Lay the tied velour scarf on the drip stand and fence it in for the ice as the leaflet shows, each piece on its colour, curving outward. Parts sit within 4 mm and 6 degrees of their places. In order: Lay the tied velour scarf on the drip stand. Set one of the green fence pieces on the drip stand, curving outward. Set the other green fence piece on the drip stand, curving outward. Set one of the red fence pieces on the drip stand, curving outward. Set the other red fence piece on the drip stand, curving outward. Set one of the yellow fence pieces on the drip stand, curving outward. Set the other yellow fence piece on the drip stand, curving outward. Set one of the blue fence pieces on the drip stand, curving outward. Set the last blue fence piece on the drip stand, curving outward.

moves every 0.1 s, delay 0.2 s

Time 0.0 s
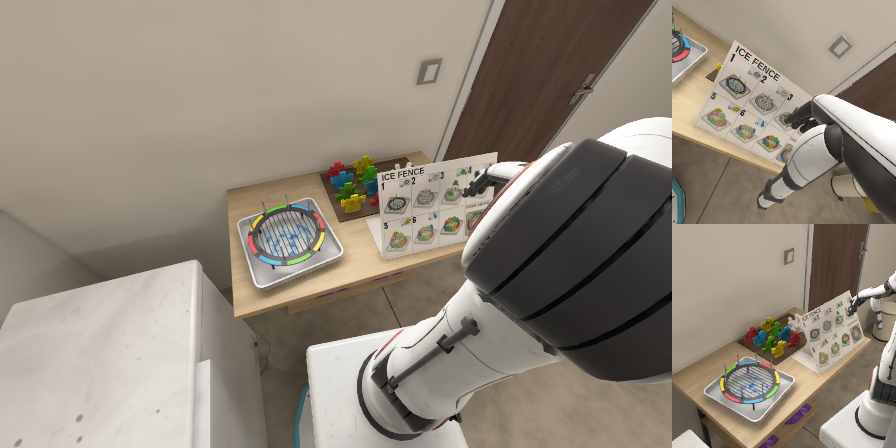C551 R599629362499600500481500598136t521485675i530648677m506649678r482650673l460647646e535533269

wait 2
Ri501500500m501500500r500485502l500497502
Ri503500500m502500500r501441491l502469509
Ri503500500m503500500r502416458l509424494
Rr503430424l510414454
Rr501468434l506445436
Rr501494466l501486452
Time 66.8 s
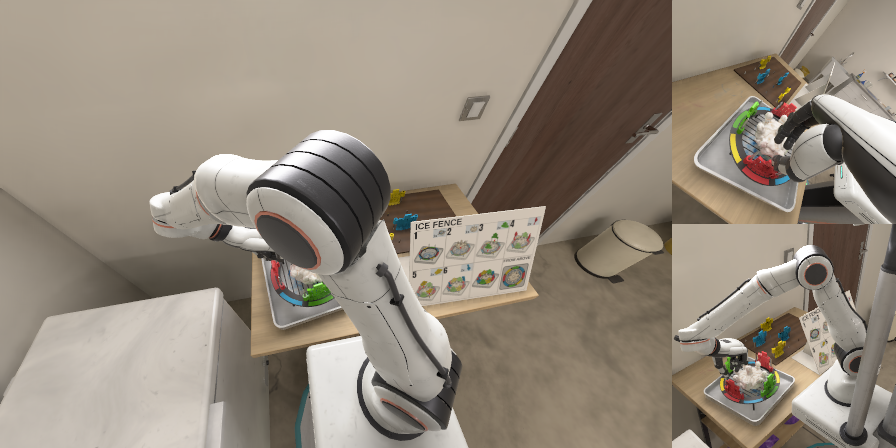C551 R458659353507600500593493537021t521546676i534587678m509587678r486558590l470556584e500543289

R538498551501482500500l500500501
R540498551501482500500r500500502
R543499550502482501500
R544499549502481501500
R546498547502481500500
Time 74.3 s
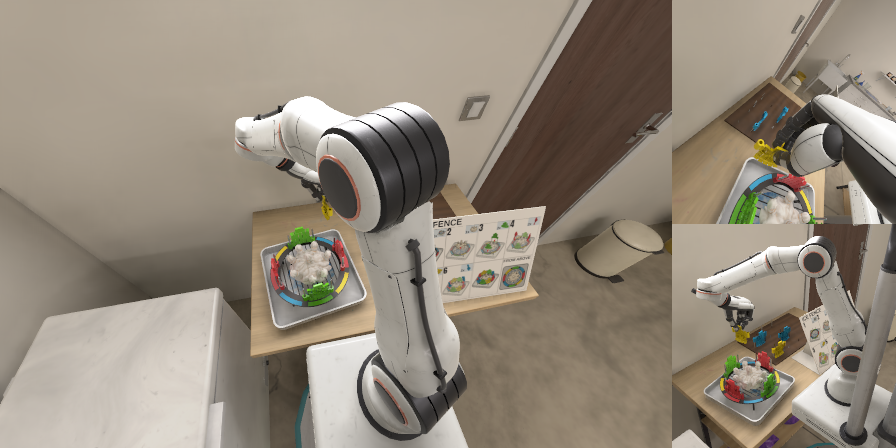C551 R485643388507600504599492515002t521554676i534576678m509578677r486560580l469559572e505545301

R451503463497529501500
R458504468497525501500
R468506475498520502500
R478509482498513502500
R487510489498508502500
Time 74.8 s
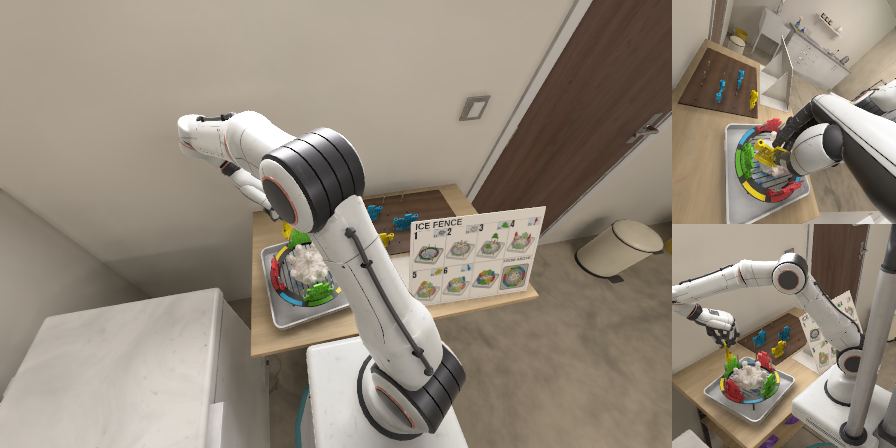C551 R460643370509600499593491464002t521554676i534576678m509578677r486560580l469559572e491556308

R495508494
R499505497
hold
hold
hold
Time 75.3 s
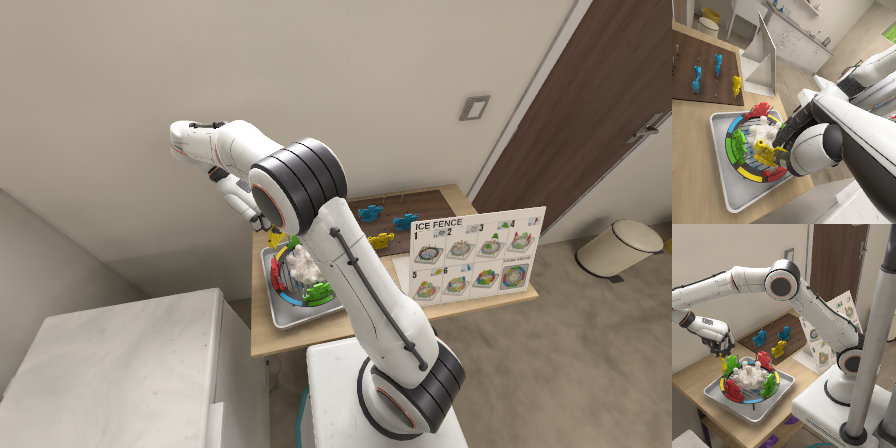C551 R454648367508600497589492454002t521554676i534576678m509578677r486560580l469559572e489558310

hold
R501501499500501501500
R501503499501503501500
R502509499502503500500
R502514499502503500500
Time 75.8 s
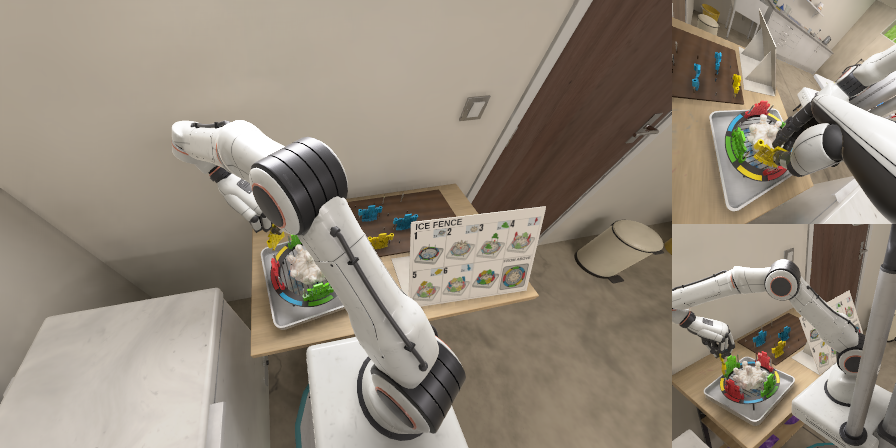C551 R454648366506600497588493453002t521554676i534576678m509578677r486560580l469559572e489558310

R501518498
R501518498
R501516499
R501513499
R502512499
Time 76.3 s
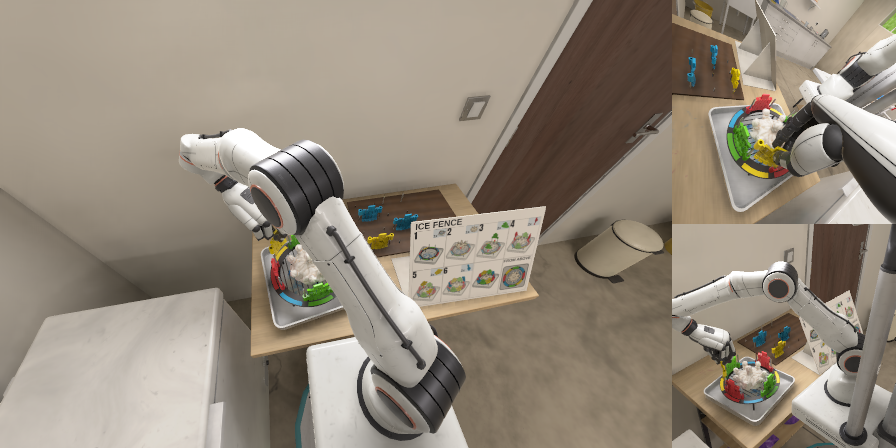C551 R454659366507600499586493450002t521554676i534576678m509578677r486560580l469559572e487560312

R502513499
R501516499
R500518499
R501514499
R501507499
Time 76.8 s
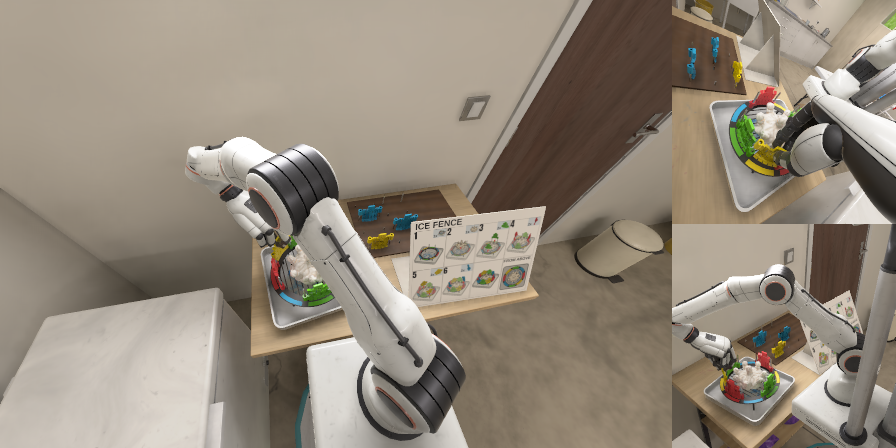C551 R454667366507600499586493450002t521554676i534576678m509578677r486560580l469559572e486563313

R501502499
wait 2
Rt501508498i499496499m500497499
R501500499t499500500i500499500m500499500
Rt500499500i500501500m500501500
Rt500498500i500502500m500502500
R501499499t500498500i500502500m500502500
R501496499t500498500i500503500m500503500
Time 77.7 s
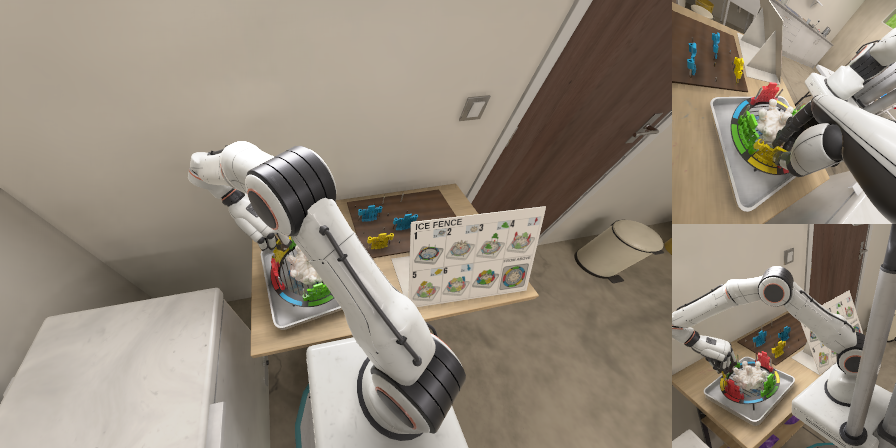C551 R454669366507600499586494450005t521552677i534577679m509579678r486560580l469559572e485564314

R502490500t500493500i500511500m500508500r500500504l501498504
R502484500t500495500i500509499m500506500r500498505l500498504
R501479500m500504500r500496506l501497508
R502477499500501500500m500501500r500498508l500499505
R508484500500502500500r500500506l501500505
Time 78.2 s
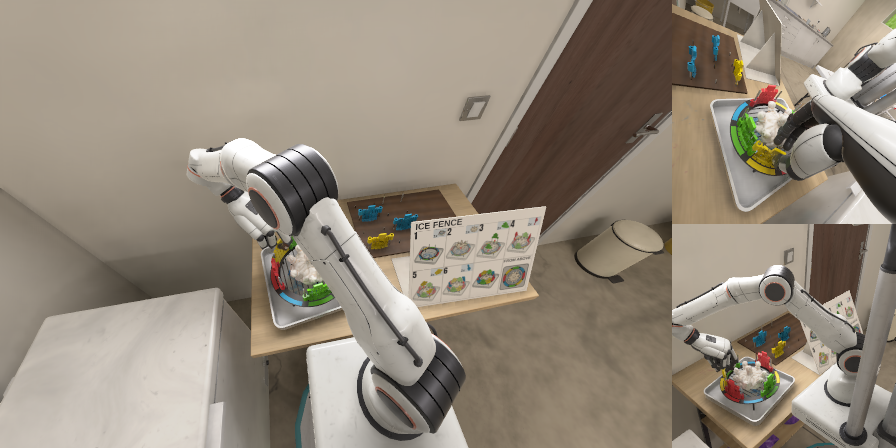C551 R454663366506600499587494450020t521546677i534587678m509587678r486558585l469557577e487561312

R515494502500504500500r500500506l501500502
R528499505500508500500l501500502
R540500507500511500500r500500503l500500502
R553500510500514500500l500500502
R561499512499517501500l500499502
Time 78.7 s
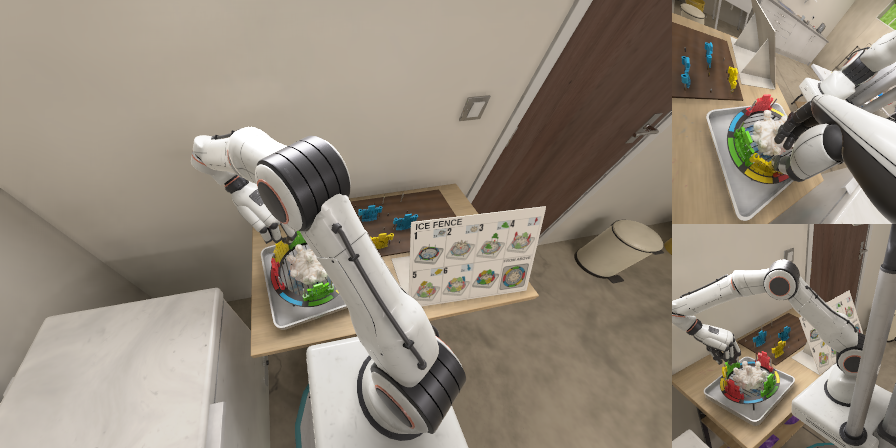C551 R463659368506600499582494443021t521545677i534588678m509587678r486557593l470556582e494557313

R566498512499519501500
R566499512499519500500l501499501
R566499512499518499500
R566500512500518499500
R567503512500518500500
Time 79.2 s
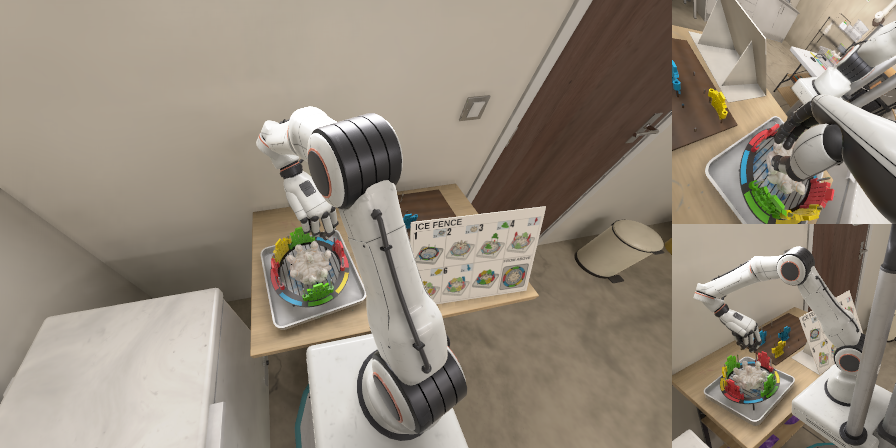C551 R499659375503600495556494417021t521545677i534588678m509587678r486557594l470555585e511552318

R566507512499518500500
R562516512499517499500
R556525510500515499500
R543527507500512499500
R531524505500508499500
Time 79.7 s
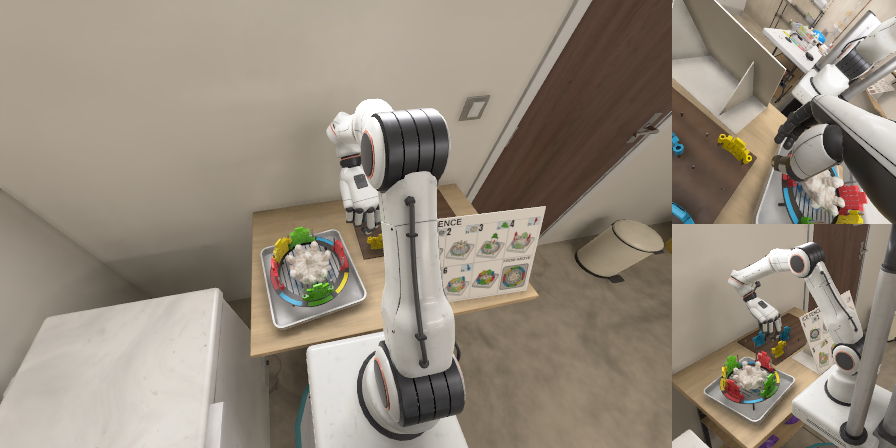C551 R530665381501600493529494404021t521545677i534588678m509587678r486557594l470555585e527556326

R517516502501504499500
R507509501501502499500
R501503500
hold
R500500499
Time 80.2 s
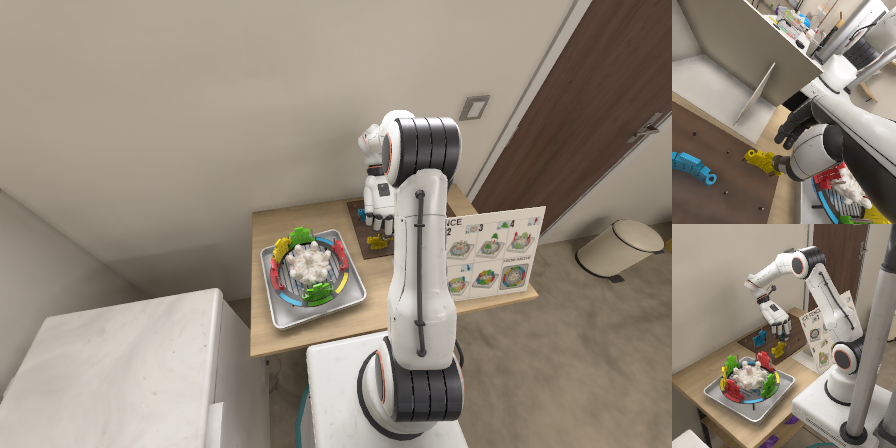C551 R542674383500600493517493402021t521545677i534588678m509587678r486557594l470555585e532561331

hold
hold
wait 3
R499499499
hold
hold
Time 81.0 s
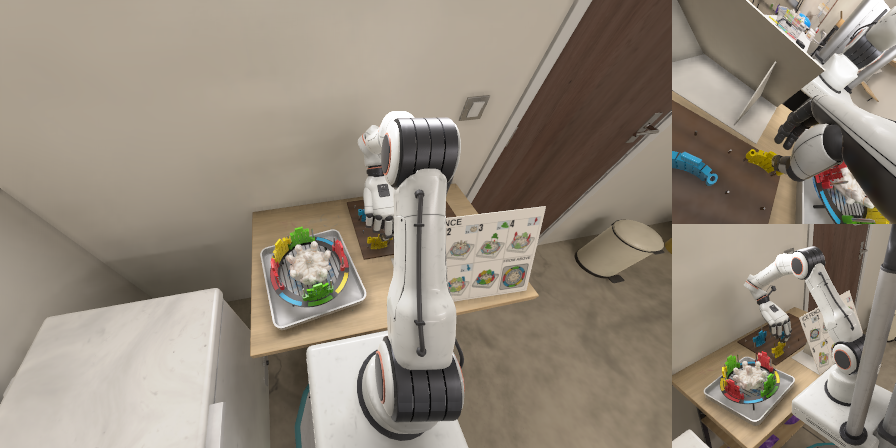C551 R541675384501600493517493402021t521545677i534588678m509587678r486557594l470555585e532560331

hold
R500503499
R500506499t500504500i500498500m500498500
R500511499t500506500i500496500m500495500
R500514499i500496500
R500513499t500505500i500496500m500495500
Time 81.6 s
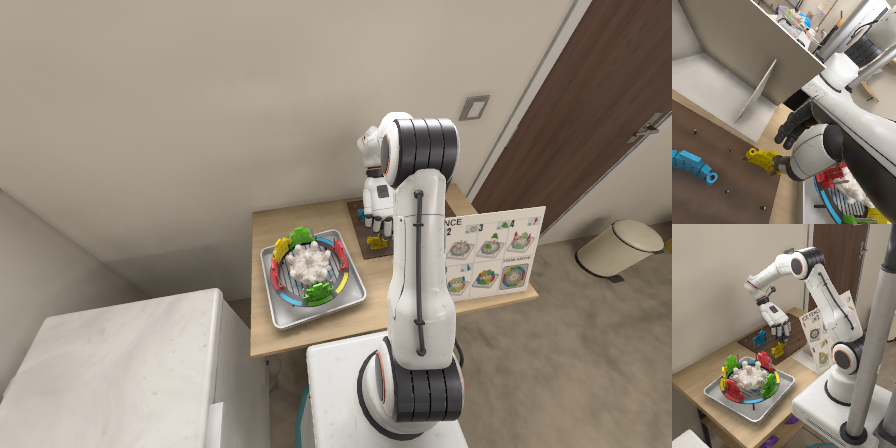C551 R541677384501600493517493402018t521547677i534587678m509586678r486557594l470555585e531562332

R500508499t500505500i500495500m500495500
R500503499t500505500m500495500
Rt500505500i500495500m500495500
Rt500500499i500495500m499500500
R500499499t500503499i499499500m499498499
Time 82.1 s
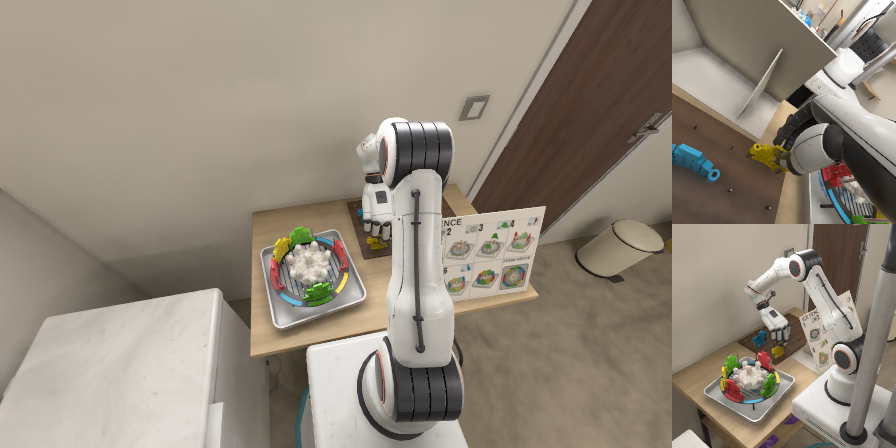C551 R541682383501600493517493402005t521554677i534580678m509579678r486557594l470555585e531563334

R500493499t501509497i499498499m499496498r500500498l500500499
R500485499t502516495i499497498m500493497r500500496l501500496
R501473499t502518494i499493497m500492496r500500496
R500465498500499500500i498493497r500500496l501501496
R496463495500496500500r500500496l501501496
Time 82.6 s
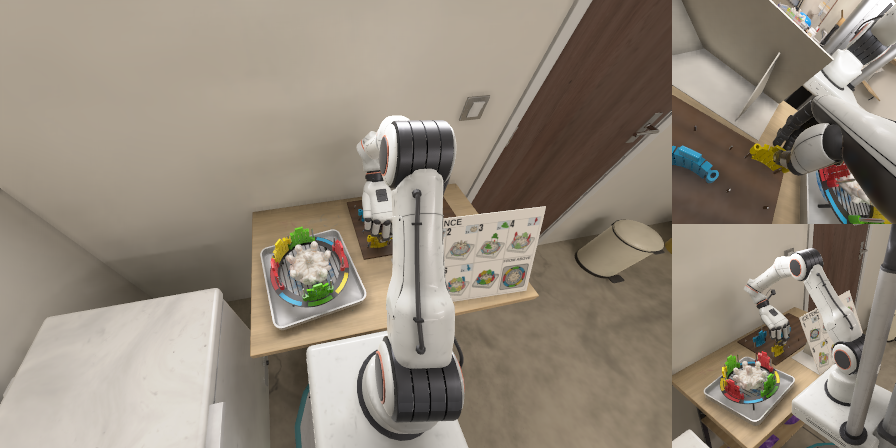C551 R541677383501600493517493402002t521555677i534579678m509579678r486557591l470555582e531561331

R489464489500493500500r500500496
R481465479499488500500r499501496l500501497
R474465471499483499500t501516495r499501496l500501497
R466467462499477499500
R460470456499473499500r500501496l500501497
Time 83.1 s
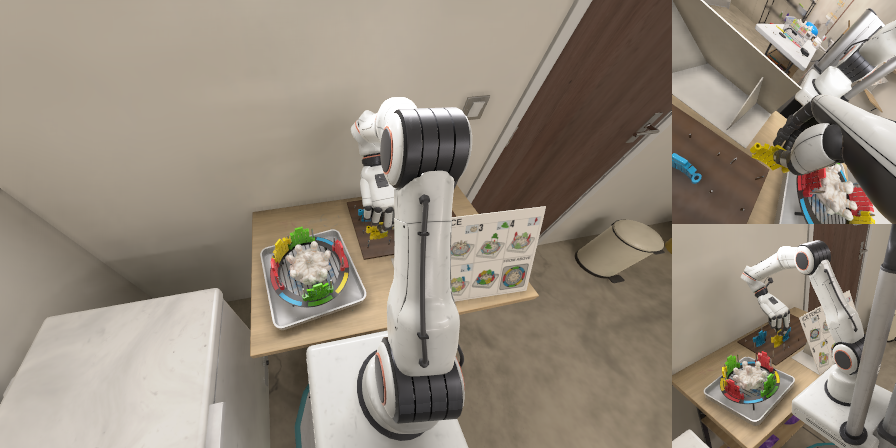C551 R535658377501600494532494405002t521555677i533579678m509578678r486558585l470557577e527548316

R458479453499472499500
R458487453499472499500
R461495456498474499500r500502498l500501498
R466499461498477500500
R474502470498482500500
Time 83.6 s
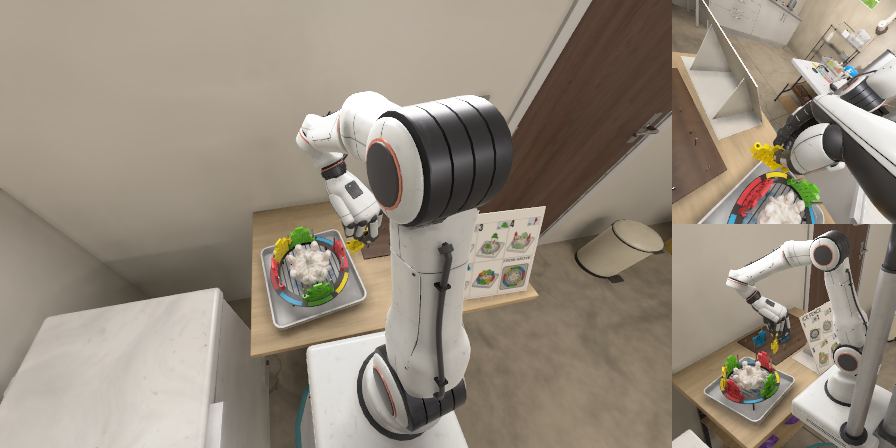C551 R512646352506600497577494436002t521556677i533579678m509578678r486559581l469558573e521537290

R482502479499488500500
R490502489499493501500
R496501495
hold
R501500499
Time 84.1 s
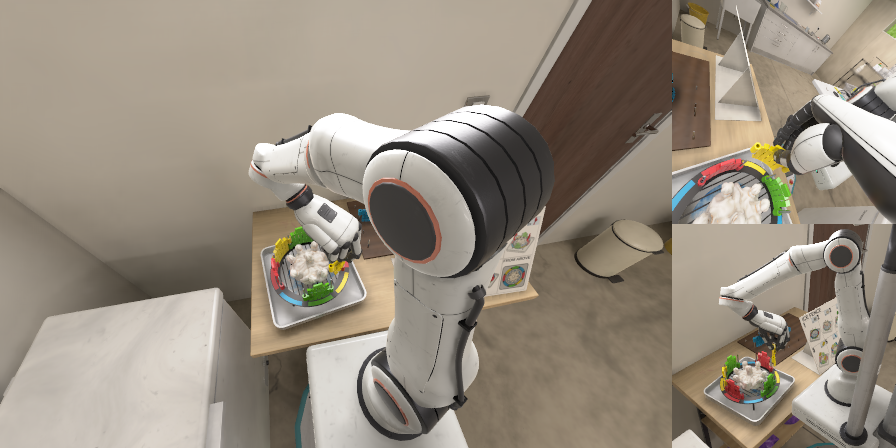C551 R504647342507600498588493453002t521556677i533579678m509578678r486560580l469559572e521535283

hold
hold
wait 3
R502500500
hold
hold
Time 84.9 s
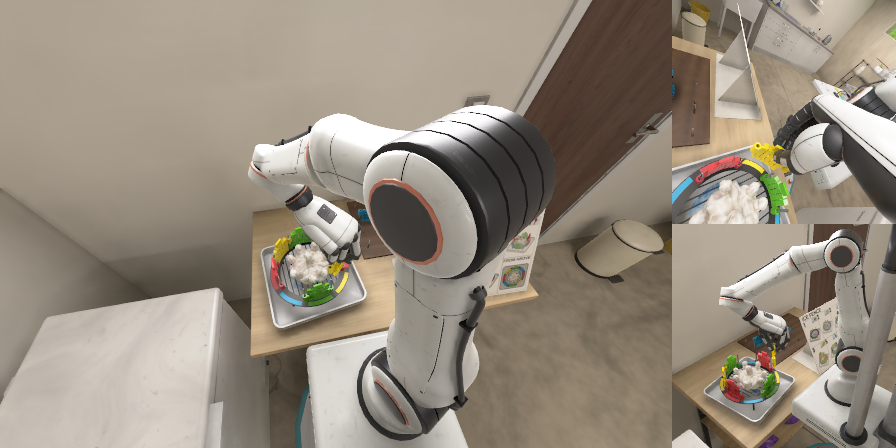C551 R504647342506600497588493453002t521556677i533579678m509578678r486560580l469559572e521535283

hold
R500500500500498500500
R500502500500496499500
R499507500500495499500t500515495r499501499
R499511500500495500500
R500516500500497500500
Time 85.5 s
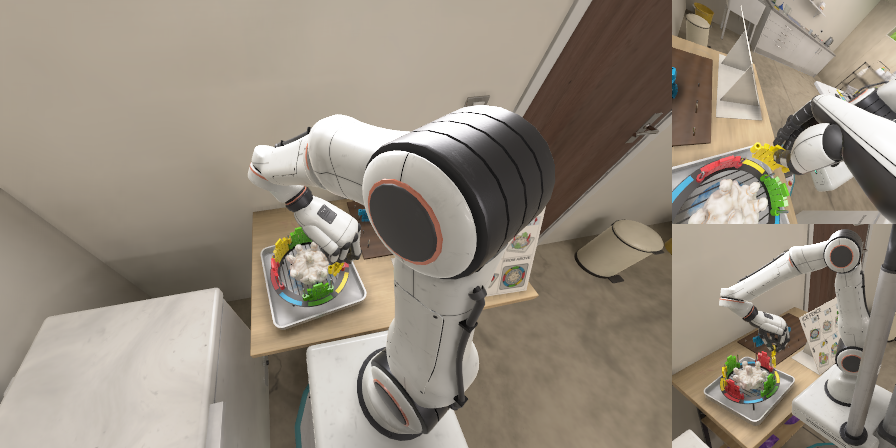C551 R504648342507600497590492457002t521556677i533579678m509578678r486560580l469559572e520535284

R501519500
R501519500
R501516499
R501513499
R501512499
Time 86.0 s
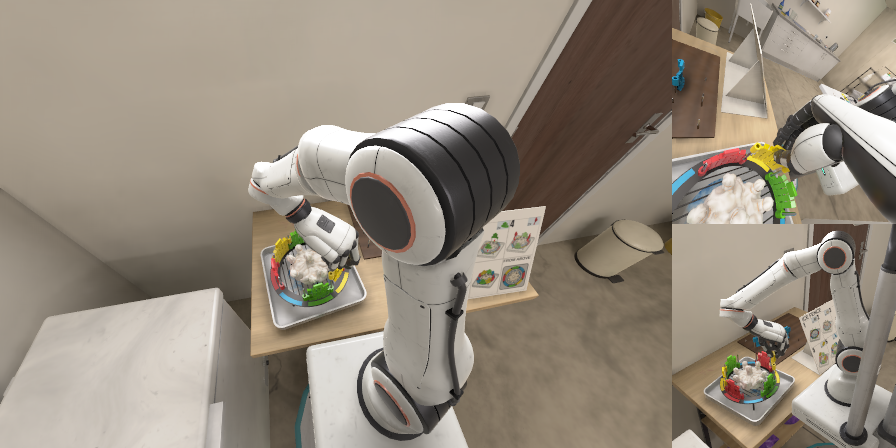C551 R503658343508600497591492460002t521556677i533579678m509578678r486561579l469559572e517537288

R501516500
R501520499
R501516499
R501509500
hold
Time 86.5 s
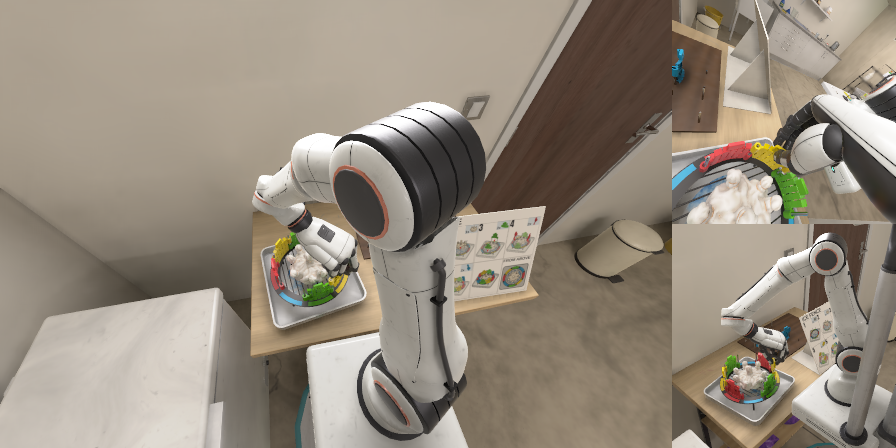C551 R503667342508600497591491460002t521556677i533579678m509578678r486561579l469559572e513539292

hold
hold
R501500499t500511497i499495499m499494498
R501501499t500504499i500498499m500498499
R501500500t500499500i500501500m500501500
Rt500499500m500501500
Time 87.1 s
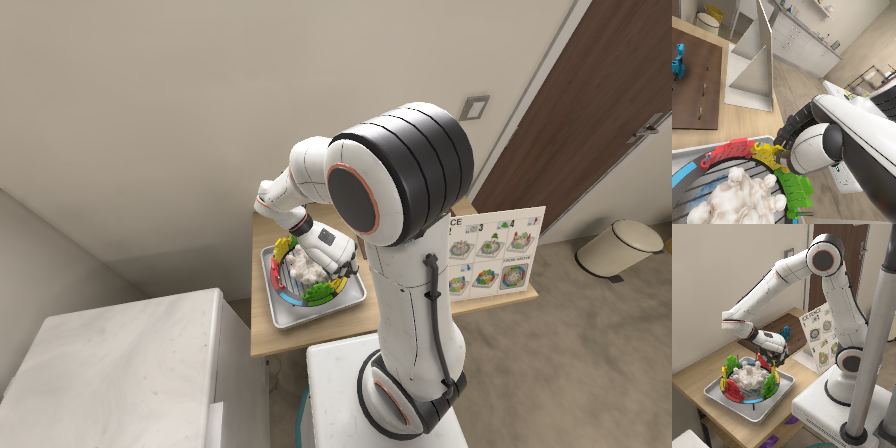C551 R503669343507600497591492460003t521555677i533579678m509579678r486561579l469559572e513539293

R501499500t500498500i500502500m500502500
R501497499t500498500i500502500m500502500
R501490499t500493500i500506500m500506500r500499502l500499502
R501484499t500492500i500507500m500507500
R501479500i500504500r500497509l500499506
R501478501r500498506l502496506
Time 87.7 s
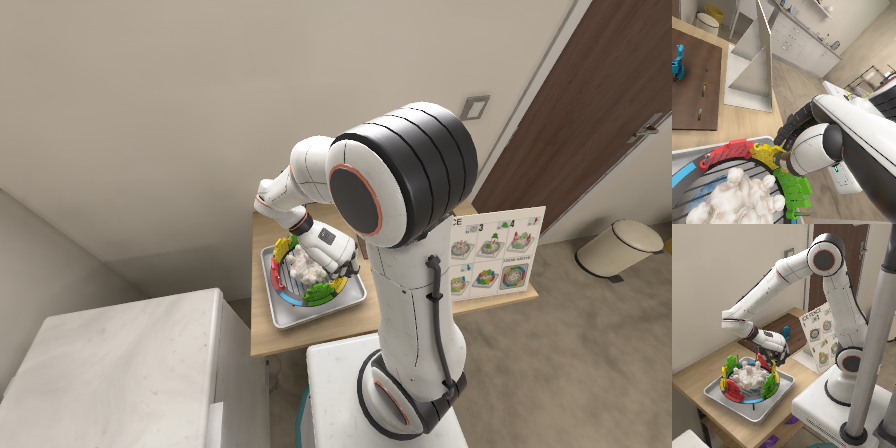C551 R503666342507600497591492460014t521549677i533585678m509584678r486560580l468559573e515538290

R505485507500502500500l502498508
R510495514500505500500t501500500r500498505
R517500526500509499500l500501504
R525500536500512499500r500499504l500500503
R533500545500516500500r500501502
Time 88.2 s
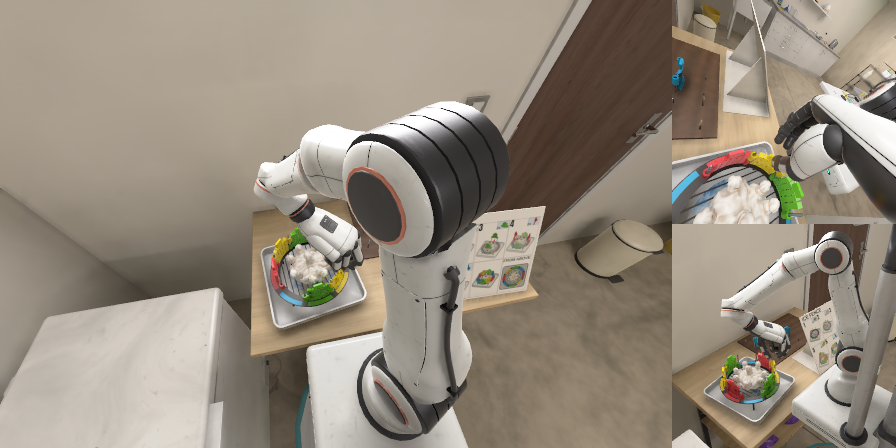C551 R506659347507600497589493455021t521545677i533587678m509588678r486556589l470556582e517538292

R540500550500519500500r500501502
R545501553501520500500r500501502
R547501551501519500500
R549500547502519500500
R551500546502520500500
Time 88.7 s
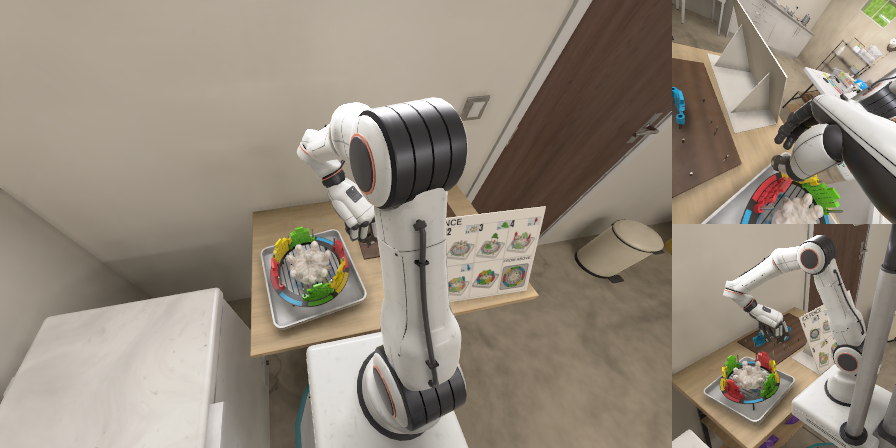C551 R525659373505600494569492428021t521545677i533587678m509588678r486557593l469556585e521547314

R552503543502520500500
R554507541501519499500
R552516536501517499500
R549525532502516500500
R539529524502513500500
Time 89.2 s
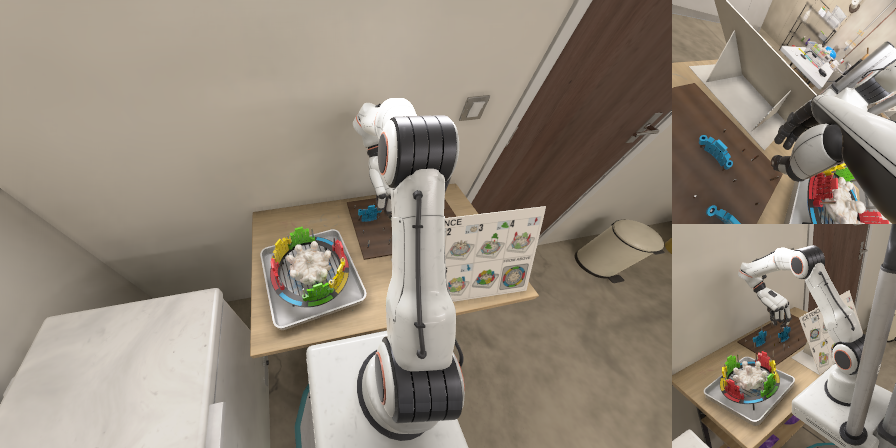C551 R552661397502600492538492408021t521545677i533587678m509588678r486557594l469556585e535566336

R528526516502509499500
R515517509502504499500
R506508504502501499500
R501503501
hold
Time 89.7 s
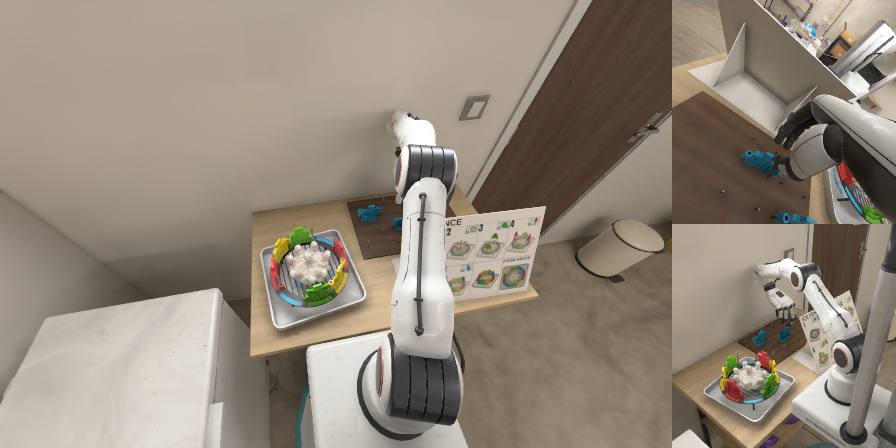C551 R568674407500600492520492402021t522545677i533587678m509588678r486557594l469556585e543582345

R499499499501500500500
R499499499
hold
hold
hold
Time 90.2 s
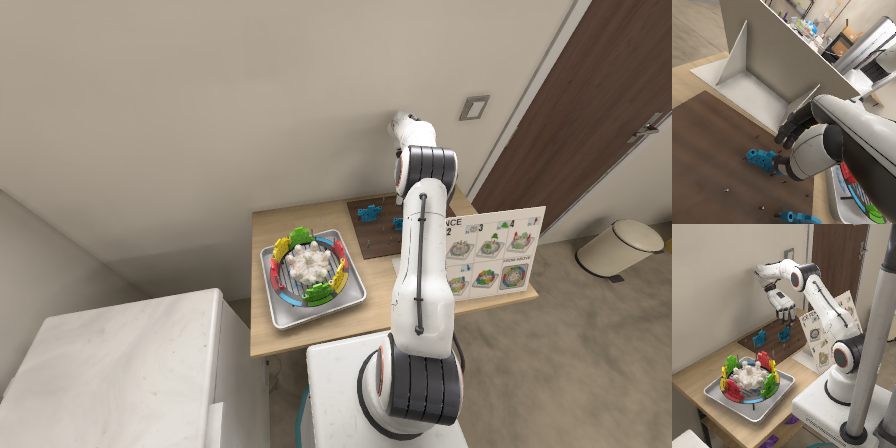C551 R568675407501600493520493402021t522545677i533587678m509588678r486557594l469556585e543582345

R499499499
hold
R499499498
R499499498
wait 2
R500502499
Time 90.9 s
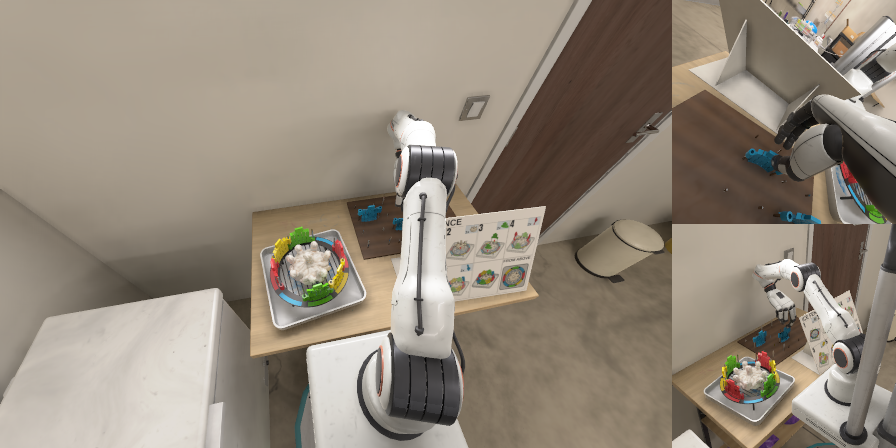C551 R568674407501600493520493402021t522545677i533587678m509588678r486557594l469556585e543582345

R500506499t500504500i500498500m500497500
R500512498t500506500i500495500m500495500
R500515498500501500500t500506500m500495500
R500513499t500506500i500495500m500494500
R500507499t500506500i500495500m500494500
